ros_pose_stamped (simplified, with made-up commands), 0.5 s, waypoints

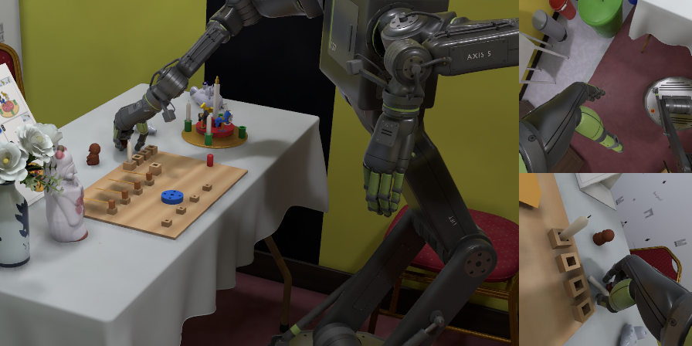R 502 -424 756, -1 -31 -95, 100 -2 0, 14, tips 15 26 124, 15 68 125, 6 44 74, -10 40 66, -21 39 59. L 141 430 1029, -47 -32 -83, -68 -47 56, 96, tips 15 12 123, 21 -106 124, 4 -106 125, -13 -107 122, -28 -104 102. Base. Camera 721 1685 1635, -24 -88 -41, -97 24 6
right_pose: {position: {x: 0.5023, y: -0.4241, z: 0.7558}, orientation: {x: 0.705, y: 0.691, z: -0.113, w: 0.111}}
right_gripper: {position: 0.0144}
right_thumb: {thumb_x: 0.0153, thumb_y: 0.0262, thumb_z: 0.1242}
right_index: {index_x: 0.0150, index_y: 0.0675, index_z: 0.1254}
right_middle: {middle_x: 0.0062, middle_y: 0.0438, middle_z: 0.0742}
right_ring: {ring_x: -0.0098, ring_y: 0.0404, ring_z: 0.0658}
right_little: {little_x: -0.0215, little_y: 0.0388, little_z: 0.0592}
left_pose: {position: {x: 0.1406, y: 0.4303, z: 1.0292}, orientation: {x: 0.846, y: -0.443, z: -0.138, w: 0.261}}
left_gripper: {position: 0.0960}
left_thumb: {thumb_x: 0.0151, thumb_y: 0.0120, thumb_z: 0.1231}
left_index: {index_x: 0.0211, index_y: -0.1057, index_z: 0.1242}
left_middle: {middle_x: 0.0040, middle_y: -0.1062, middle_z: 0.1253}
left_ring: {ring_x: -0.0125, ring_y: -0.1069, ring_z: 0.1215}
left_little: {little_x: -0.0281, little_y: -0.1044, little_z: 0.1022}
base: {forward: 0.0000, left: 0.0000, turn_left: 0.000}

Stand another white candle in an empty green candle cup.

right_pose: {position: {x: 0.5010, y: -0.4257, z: 0.7548}, orientation: {x: 0.706, y: 0.691, z: -0.113, w: 0.111}}
right_gripper: {position: 0.0076}
right_thumb: {thumb_x: 0.0144, thumb_y: 0.0303, thumb_z: 0.1242}
right_index: {index_x: 0.0150, index_y: 0.0625, index_z: 0.1254}
right_middle: {middle_x: 0.0061, middle_y: 0.0434, middle_z: 0.0741}
right_ring: {ring_x: -0.0098, ring_y: 0.0404, ring_z: 0.0656}
right_little: {little_x: -0.0210, little_y: 0.0389, little_z: 0.0587}
left_pose: {position: {x: 0.1410, y: 0.4299, z: 1.0293}, orientation: {x: 0.847, y: -0.443, z: -0.138, w: 0.261}}
base: {forward: 0.0000, left: 0.0001, turn_left: 0.000}
